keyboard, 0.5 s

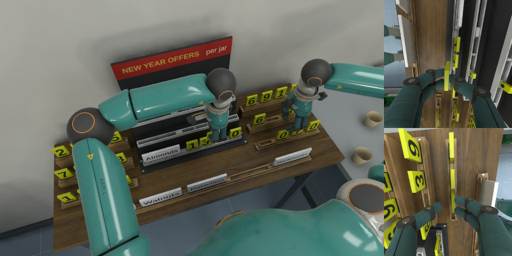R 304 702 484, 0 100 4, 29 4 -96, 24, tips 0 -21 146, 12 20 146, -12 19 146. L 43 650 416, -3 100 9, -29 -9 95, 3, tips 0 8 145, 12 -12 146, -12 -11 147. Base. Camera 803, -3 83 55, 100 4 0

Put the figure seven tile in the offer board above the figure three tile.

R> d43 f9 w4 k2 q1 L> d37 f52 w27 i1 x3
